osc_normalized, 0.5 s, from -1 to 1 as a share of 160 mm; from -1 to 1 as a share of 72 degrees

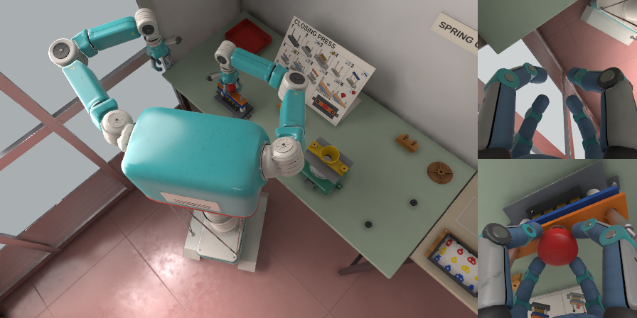R 450 6 130, -1 -1 -100, 97 -23 0, 44, tips 0 -29 123, 28 0 123, 0 28 123, -28 0 123. L 415 269 274, 0 0 -100, -34 -94 0, 32, tips 0 23 123, 23 0 123, 0 -22 123, -23 0 123. Base. Camera -342 -263 1258, 37 13 -92, 21 -98 -6

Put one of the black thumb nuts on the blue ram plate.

[-0.001, -0.001, 0.093, 0.000, 0.000, 0.000, 0.21, 0.000, 0.000, 0.000, 0.000, 0.000, 0.000, 0.000, 0.000, 0.000, 0.000, 0.000, 0.000, 0.000, 0.000, 0.000, 0.000, 0.000, 0.000, 0.50, 0.000, 0.000, 0.000, 0.000, 0.000, 0.000, 0.000, 0.000, 0.000, 0.000, 0.000, 0.000, 0.000, 0.000, 0.000]
